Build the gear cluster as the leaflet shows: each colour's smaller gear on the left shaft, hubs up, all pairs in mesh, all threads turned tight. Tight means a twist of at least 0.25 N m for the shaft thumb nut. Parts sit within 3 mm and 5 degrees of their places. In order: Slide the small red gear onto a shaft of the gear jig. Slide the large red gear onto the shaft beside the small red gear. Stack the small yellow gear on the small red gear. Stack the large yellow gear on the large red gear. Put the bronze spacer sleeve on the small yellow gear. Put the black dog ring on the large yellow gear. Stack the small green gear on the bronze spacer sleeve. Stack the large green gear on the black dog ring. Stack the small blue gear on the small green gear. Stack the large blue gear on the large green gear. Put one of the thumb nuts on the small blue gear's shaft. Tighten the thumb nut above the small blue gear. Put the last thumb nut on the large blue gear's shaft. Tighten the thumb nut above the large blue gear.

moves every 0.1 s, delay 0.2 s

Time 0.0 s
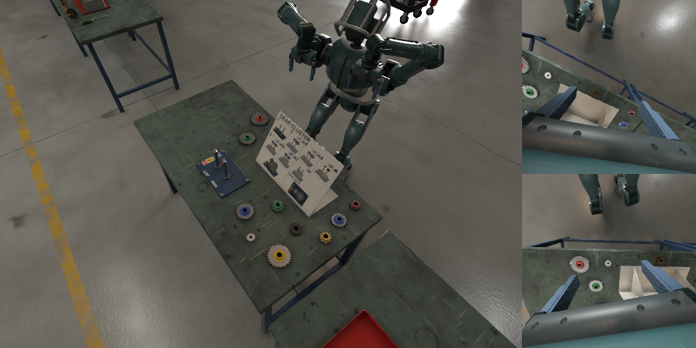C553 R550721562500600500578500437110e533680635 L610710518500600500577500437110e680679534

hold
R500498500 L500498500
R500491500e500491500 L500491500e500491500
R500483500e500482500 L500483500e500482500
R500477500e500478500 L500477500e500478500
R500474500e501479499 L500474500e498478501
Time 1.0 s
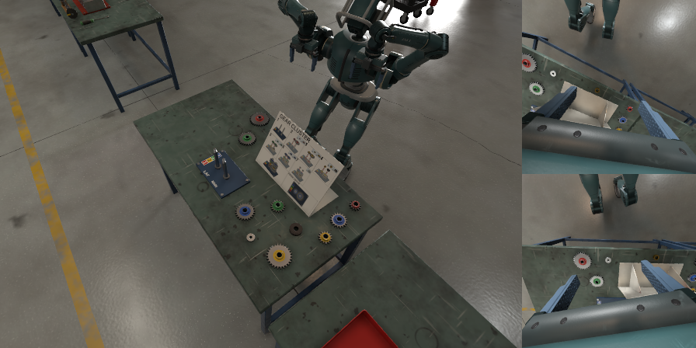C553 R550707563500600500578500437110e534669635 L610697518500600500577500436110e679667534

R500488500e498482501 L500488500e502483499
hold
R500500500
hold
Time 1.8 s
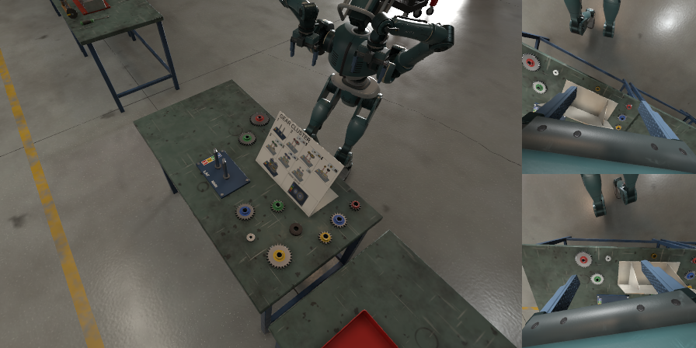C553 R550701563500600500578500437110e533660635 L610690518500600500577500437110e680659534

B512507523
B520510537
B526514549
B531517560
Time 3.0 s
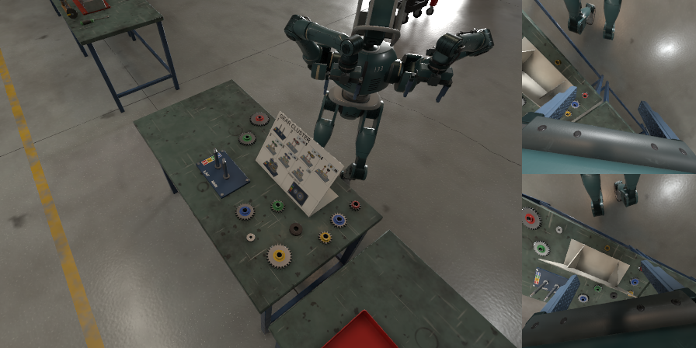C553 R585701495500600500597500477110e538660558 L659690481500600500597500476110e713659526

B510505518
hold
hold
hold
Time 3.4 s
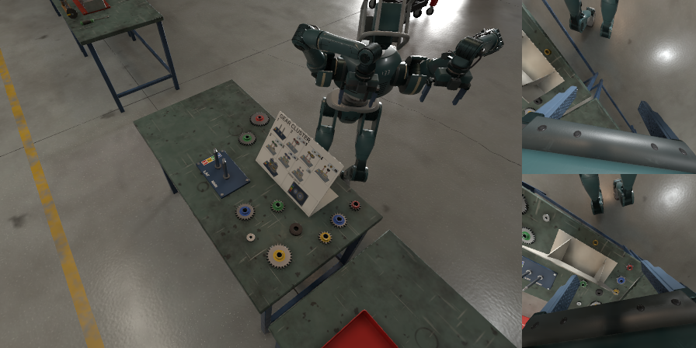C553 R596701484500600500599500485110e544660539 L671691477500600500599500485110e722659526

hold
hold
R502505497501505500500 L506503501e508506498
R506512494502512500500 L513506502e517513495
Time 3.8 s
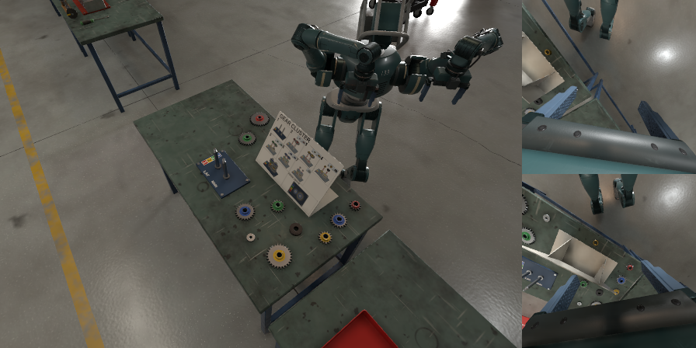C553 R595701485500600500599500485110e544660539 L670690477500600500599500484110e722659526

R518520491503521499500 L525512503e528522495
R529526490504529498500 L535517504
R538527491504534498500 L542520505
R542525492504536497500e531499487 L543521505
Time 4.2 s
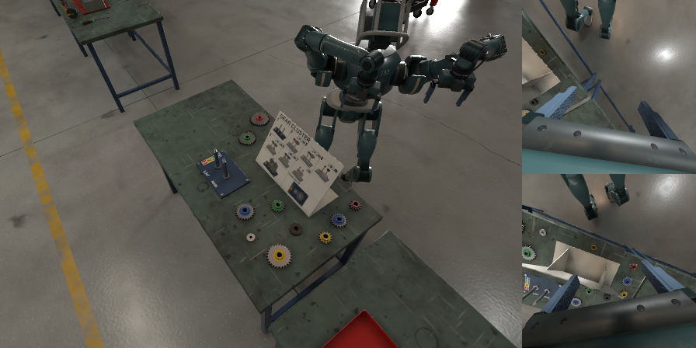C553 R601707482502600504592500462110e548660536 L678694478500600500599500484110e729664525

R545525493504538496500e532499490 L543522506
R545524493503537495500e530500491 L543521506
R545525492502537495500 L544521505501500500500e529536509
R544526491502538495500 L544520505e526537509
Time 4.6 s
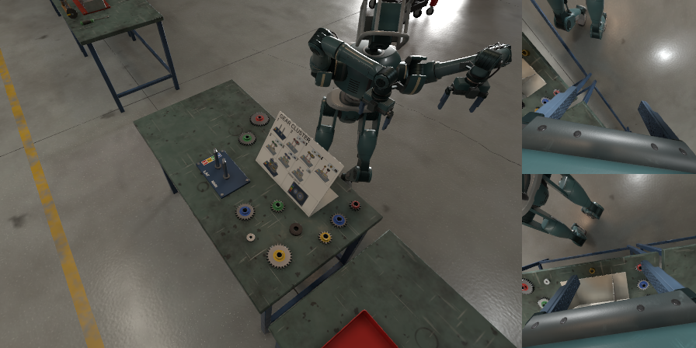C553 R620719479510599507558500418110e561660530 L697704480500600499599500484110e744676529

R541529489501538494500 L543517505e520528516
R537532486500537494460 L540513505e515517521
R529535481499537494460e517512488 L529508504e509508518
R521538477498538494460e506518481 L518505502e505504511
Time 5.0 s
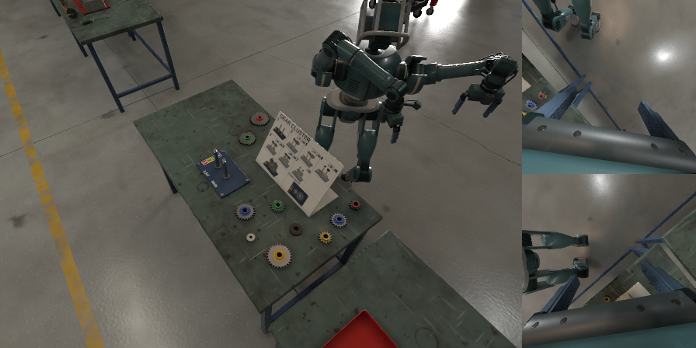C553 R638732474520598501504500400110e574661527 L717712482499600500599501485110e755691535

R508540473497537494460e500520481 L508502500e502501505
R497541471496538495461e498520482
R487539470496538495500e496518485
R479536469496537496500e496516487
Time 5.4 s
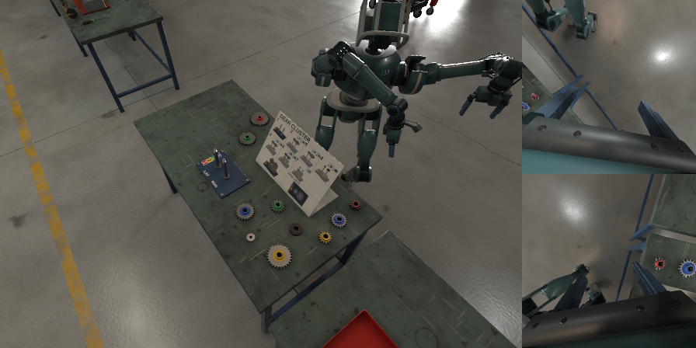C553 R645749463524596485448500414076e580668520 L724714483500600500599500485110e758693540

R473533470495537497500e498515489
R470532470494538497500e501515490
R467530471494537498500e503517490
R465529471494538499500e502521488
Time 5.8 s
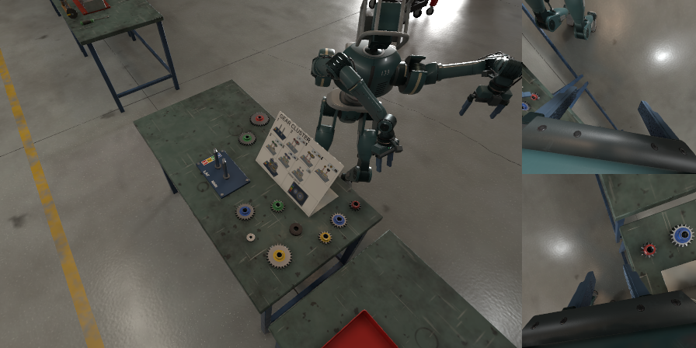C553 R636765450516593467410500456050e579676513 L724714483500600500599500485110e758693541

R464528472494538500500e501526486
R464527472494538500500e500533484
R467526473494536501500e500540484
R471525475495532502500e501544486
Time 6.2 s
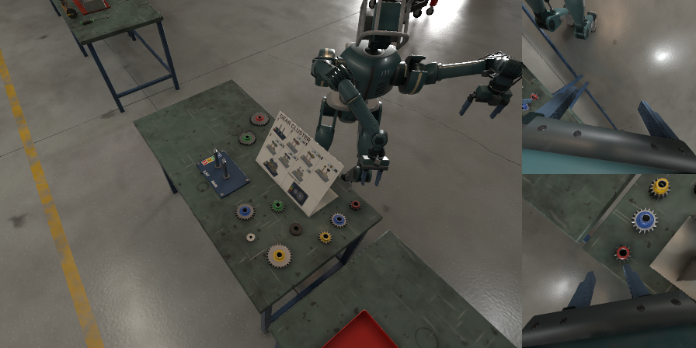C553 R620778437495590456401500512050e579686508 L724714483500600500599500485110e758693540

R481519481497521501500e501537490
R491513488498510501500e501525495
R496506494e500514497
Re501503499
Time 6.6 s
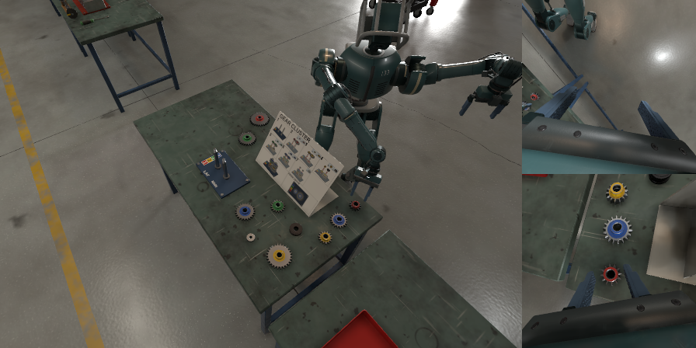C553 R610787428476587457413500549050e579703502 L724714483500600500599500485110e758693540

R500500500
hold
hold
hold
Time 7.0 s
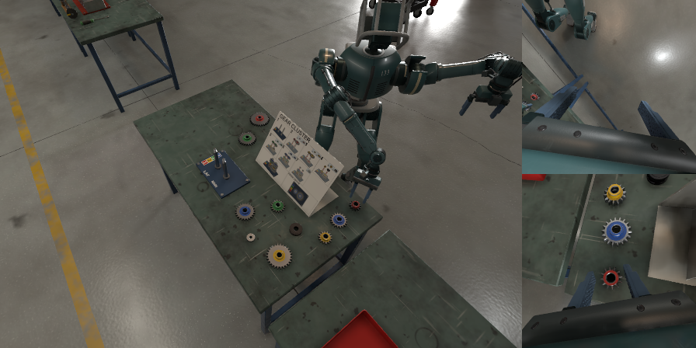C553 R610788427475586457414500550050e579707501 L724714483500600500599500485110e758693540

R502509501e499510498
R504519502e498518498
R503523502e498523497
R501522501e498522498
R500516500e497518499
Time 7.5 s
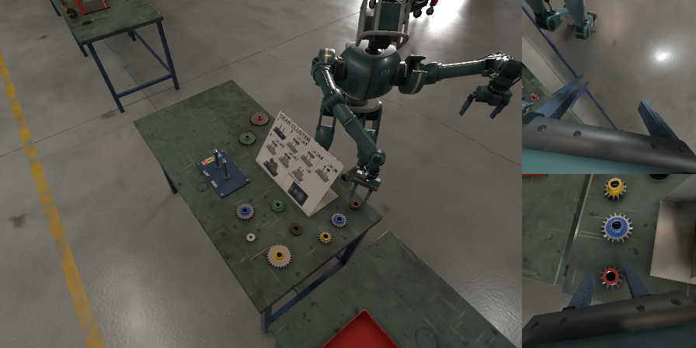C553 R611793427475587457414500550050e579711501 L724714483500600500599500485110e758693540

R500509500
R500504500
hold
hold
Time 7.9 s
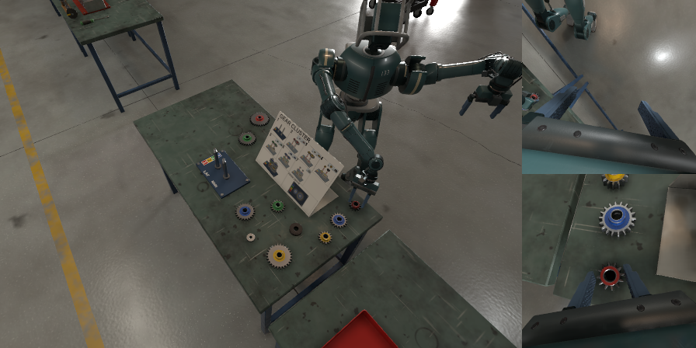C553 R611800428475587457414500550050e578719500 L724714483500600500599500485110e758693540

R500500500500500500460
R500500500500500500460
R500500500500500500460
R500500500500500500464
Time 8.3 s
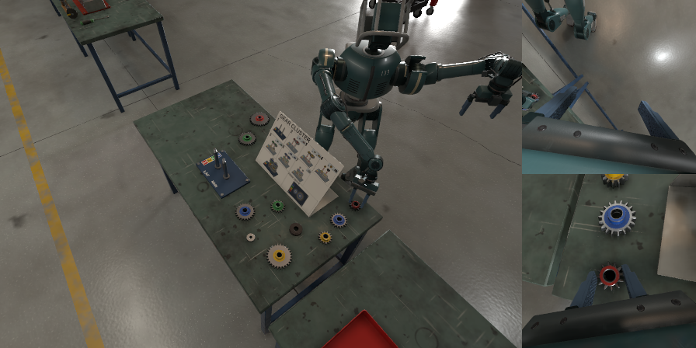C553 R611800428475587457414500550041e578719500 L724714483500600500599500485110e758693540

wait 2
R500499500
R501493500e496499500
R503484500e493498500
R505470500
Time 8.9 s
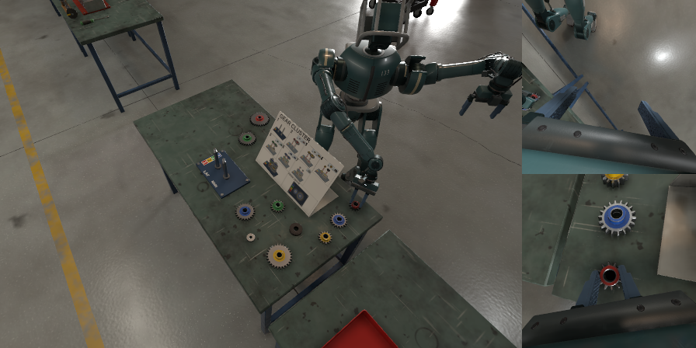C553 R611800428475587457414500550034e578719500 L724714483500600500599500485110e758693540

R506457499
R504449498500498500500
R502448497500497500500
R499447494500497500500
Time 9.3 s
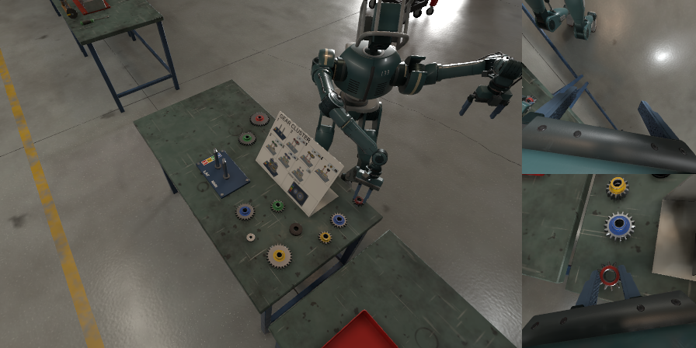C553 R613788427475587457414500550034e576713500 L724714483500600500599500485110e758693540

R495448493500497500500
R489450491500497500500
R485451489500497500500
R479454487500497500500
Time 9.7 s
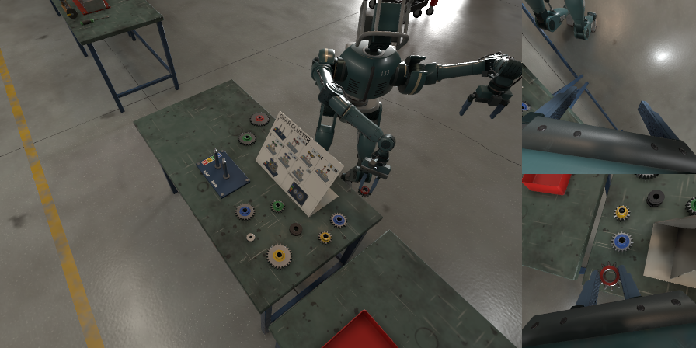C553 R612765425477587456411500546034e573702502 L724714483500600500599500485110e758693540

R472459485500497500500
R465467485500498500500
R458475486500498500500
R453486487500497500500
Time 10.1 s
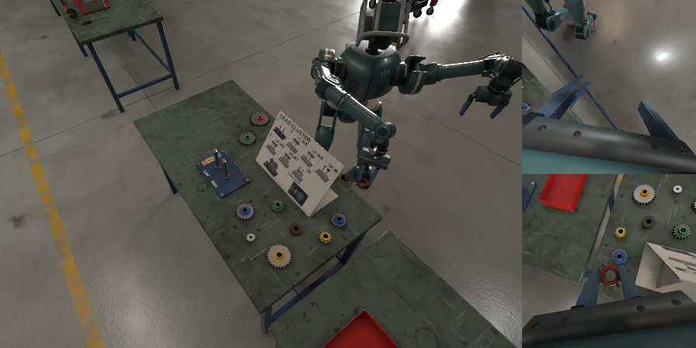C553 R603744419479587455409500541034e569695504 L724714483500600500599500485110e758693540

R450495489500497500500
R449504493500497500500
R449509496499497500500
R450514499500497500500
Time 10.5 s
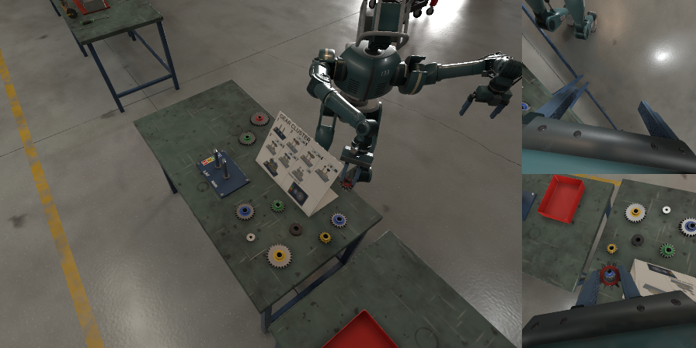C553 R583737414481587454407500538034e559694506 L724714483500600500599500485110e758693540

R451516501500497500500
R451518503500497500500e469507511
R452519505500497500500
R452519506500497500500
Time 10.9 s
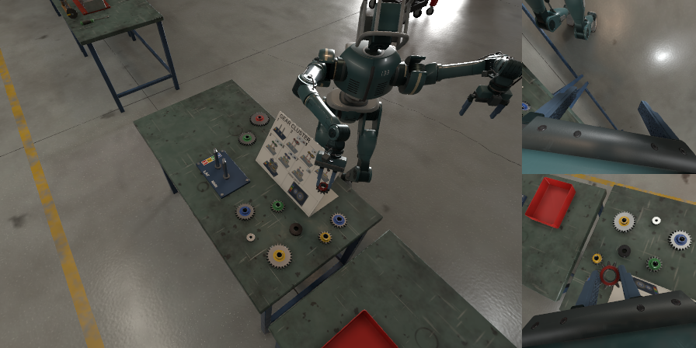C553 R560743413484587453406500533034e544698510 L724714483500600500599500485110e758693540

R452518506500497500500
R454516505
R457514503500499501500
R469509501
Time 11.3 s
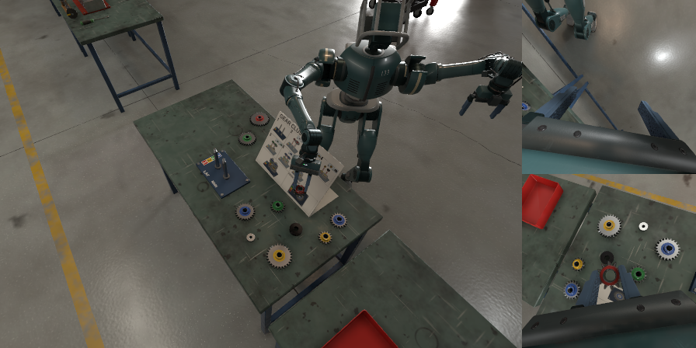C553 R539751415486587452404500529034e532703515 L723714483500600500599500485110e758693540

R480504500
R491501500500500500500
hold
hold
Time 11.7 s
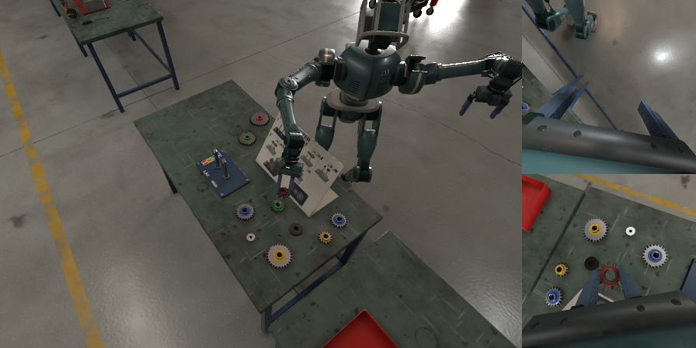C553 R524756416486587452404500528034e528707517 L723714483500600500599500485110e758693540

hold
hold
hold
R501498500
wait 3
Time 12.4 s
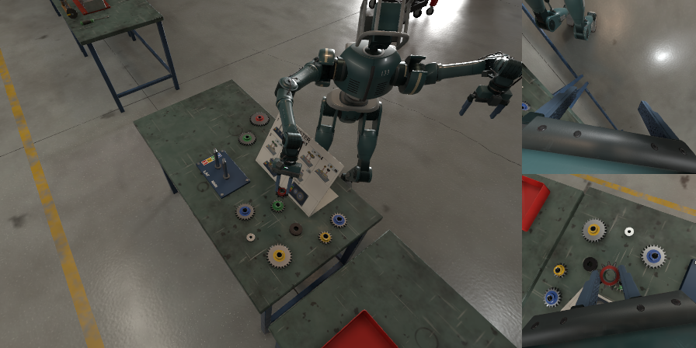C553 R523756416486587452404500528034e528707517 L724714483500600500599500485110e758693540

B500500497
B503500487
B507501474
B510502461
B513503450
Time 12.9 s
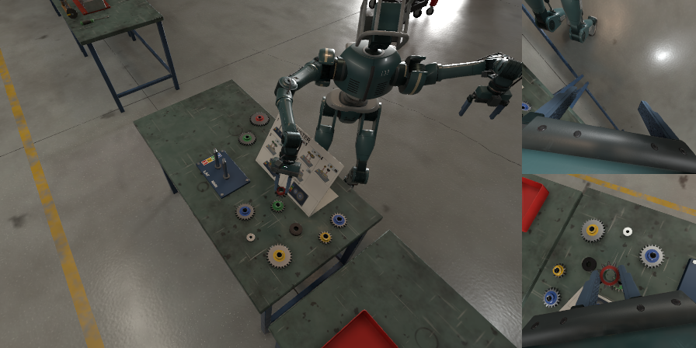C553 R521756417485587452404500529034e527707518 L722714481500600500599500483110e757693538

B515503441
B517502434
B518502429
B519503427
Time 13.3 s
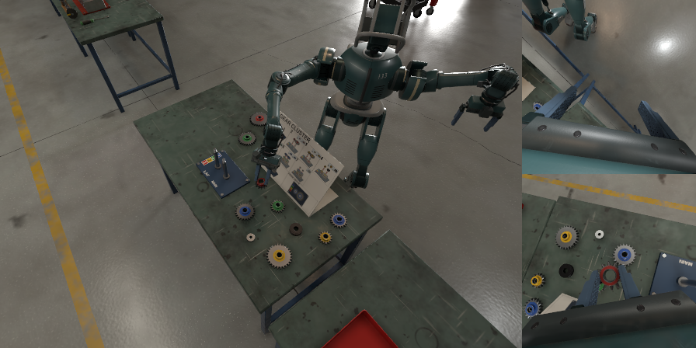C553 R498756430478587455410500543034e519707529 L706714464500600500595500469110e750693515

B518503428
B518503431
B516502437
B514502446
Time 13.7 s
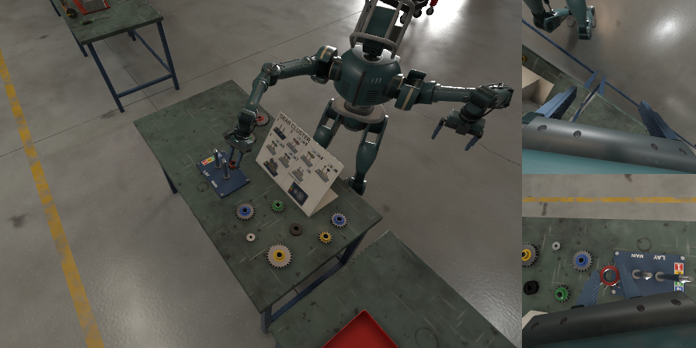C553 R467756455469587461422500562034e510707548 L678714442500600500586500448110e732693482

B511502455
B508502467
B505501480
B502500492
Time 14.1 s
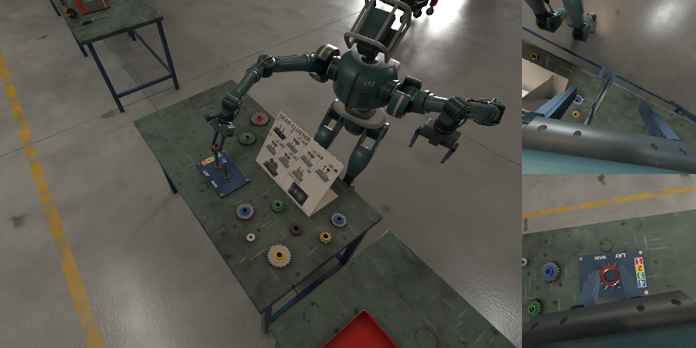C553 R448756479463587467433500575034e505707563 L653714430500600500575500434110e713693460

hold
hold
hold
hold
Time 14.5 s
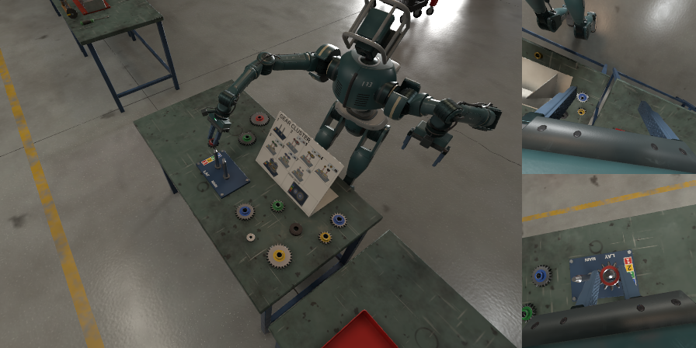C553 R444756485462587468436500577034e505707567 L647714428500600500573500432110e708693456

R501501499
R502509496500501500500
R503517493
R501515495
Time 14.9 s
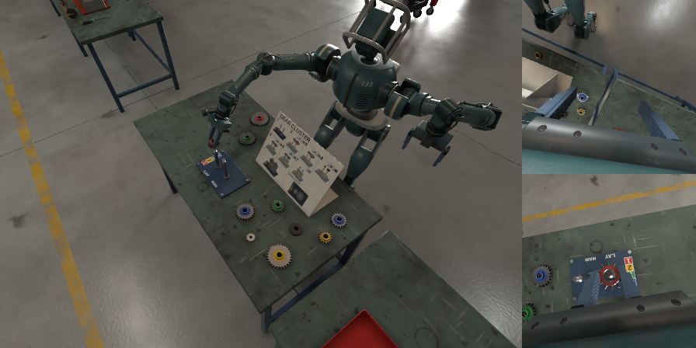C553 R444757485461587468436500577034e505707567 L647714428500600500573500432110e708693456

R500510499
R500507501
R500507500
R500508500
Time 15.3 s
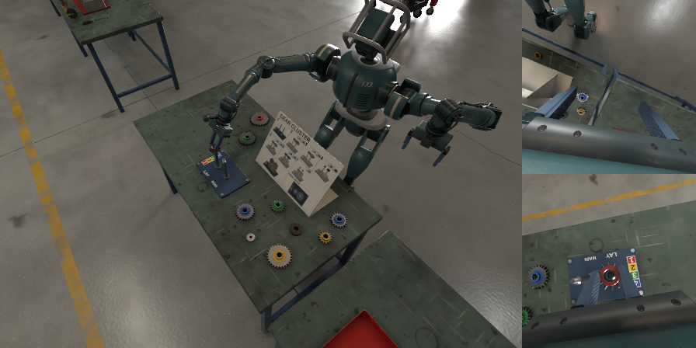C553 R445763483461587469437500578034e505710564 L647714428500600500573500432110e708693456

R501509500
R500509501
R500511500
R500519500
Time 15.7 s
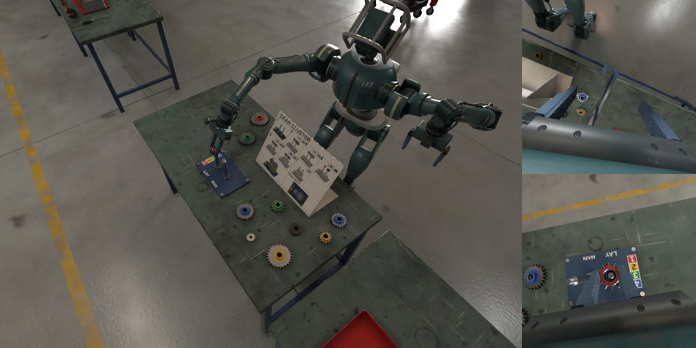C553 R445767483461587469437500578034e505712564 L647714428500600500573500432110e708693456

R500525500
R500527500
R500527499
R501527499
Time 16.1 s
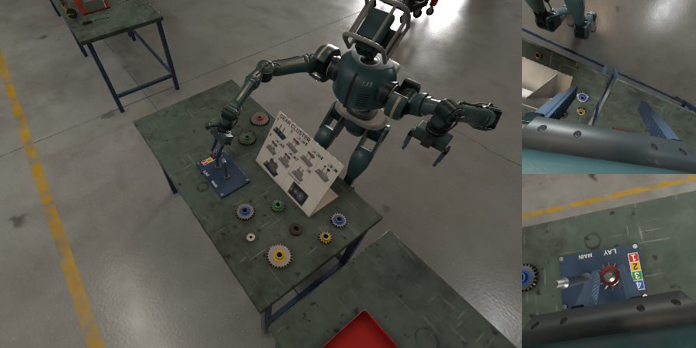C553 R445776483461587469437500578034e505715564 L647714428500600500573500432110e708693456

R501527500
R500528500
R500525500
R500516500
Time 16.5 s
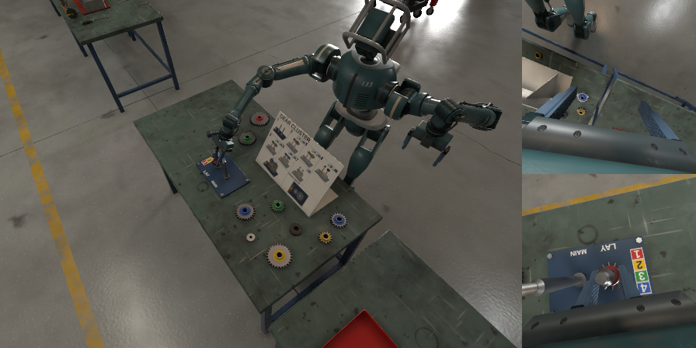C553 R445789483461587469437500578034e505722562 L647714428500600500573500432110e708693456

R500508500
hold
hold
R500500500500500500500
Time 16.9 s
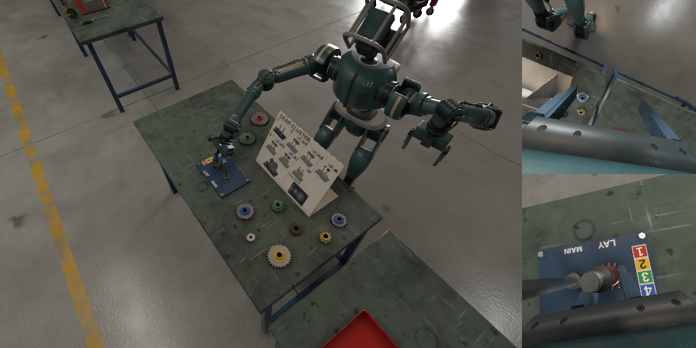C553 R445794483461586468437500578034e506726561 L648714429500600500573500432110e708693456

hold
hold
hold
hold
hold
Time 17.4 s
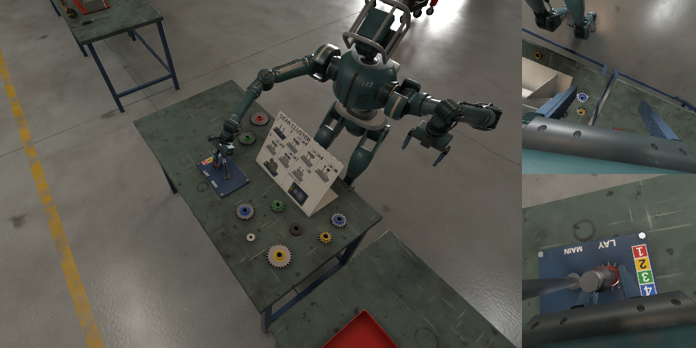C553 R445794483461586468437500578034e506726561 L647714428500600500573500432110e708693456

hold
hold
hold
R500500500500500500511
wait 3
R501500501500500500505
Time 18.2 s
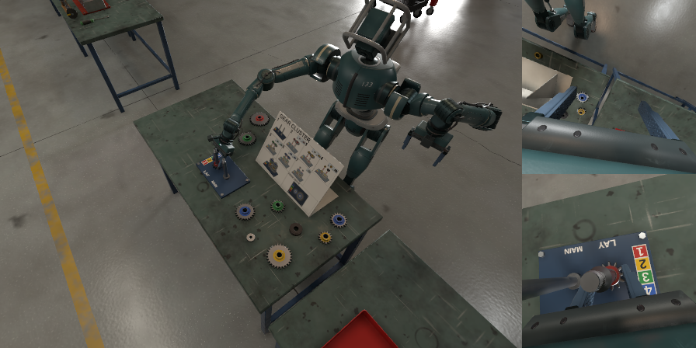C553 R445794483461586468437500578045e506726561 L647714428500600500573500432110e708693456

R506500505501501500500
R511497511501503500500
R516492520500508500500
R520488529499513500500
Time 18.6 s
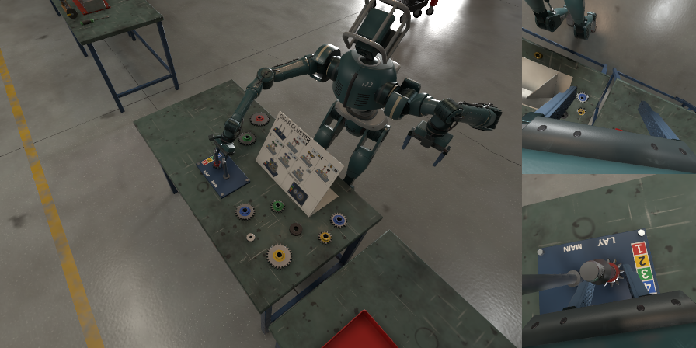C553 R447794485461587469438500578050e505725563 L647714428500600500573500432110e708693456

R521487535500516500500
R520488539500517500500
R518491541500517500500
R516493542500517499500
